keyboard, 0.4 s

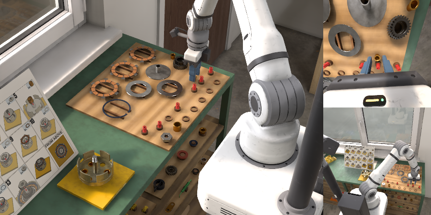R 140 1155 1484, -1 100 -1, 42 1 91, 31. Base. Camera 1192, 1 66 75, 100 -2 0

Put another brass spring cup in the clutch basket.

> f4 w1 x20
